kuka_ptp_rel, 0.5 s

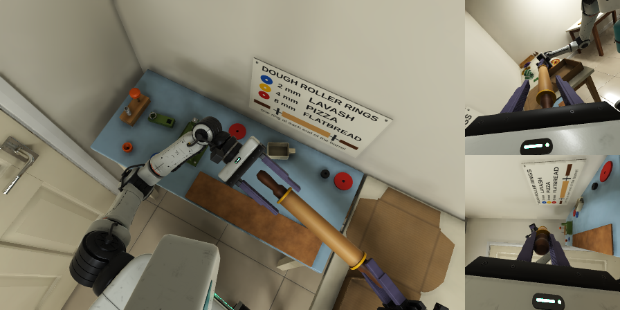R joints 2 36 16 92 -49 85 -159, 434 -252 223, 26 96 12, -11 16 -98, 33. L joints 34 27 -17 110 -76 76 -69, 424 9 297, -2 -98 -21, -88 12 -45, 70. Torso joints 360. Base. Camera 189 -10 1130, 28 22 -94, 62 -78 0

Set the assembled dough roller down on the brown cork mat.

R: PTP_REL {A1 -4.96, A2 0.93, A3 -0.47, A4 12.48, A5 -8.79, A6 -6.64, A7 0.10}
R: GRIP(0.0)
L: PTP_REL {A1 3.52, A2 0.30, A3 -10.57, A4 6.07, A5 -15.34, A6 -0.71, A7 22.32}
